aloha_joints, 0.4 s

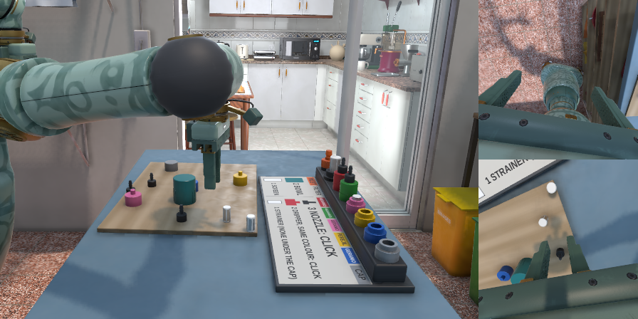R joints 66 107 -55 128 -114 103 74, 317 -458 110, 1 -1 -100, -99 -14 -1, 28. L joints 128 35 -95 108 153 -115 111, 440 130 231, 0 0 -100, 0 -100 0, 110. Torso joints 265. Base. Camera -382 -745 384, 91 30 -30, 32 -95 1
[2.236, 0.607, -1.650, 1.878, 2.672, -2.011, 1.938, 1.00, 1.152, 1.862, -0.953, 2.236, -1.993, 1.799, 1.286, 0.25, 0.265, 0.000, 0.000, 0.000]

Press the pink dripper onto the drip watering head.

[2.235, 0.608, -1.650, 1.878, 2.672, -2.011, 1.938, 1.00, 1.116, 1.544, -0.806, 2.389, -2.175, 2.044, 1.538, 0.25, 0.265, 0.000, 0.000, 0.000]
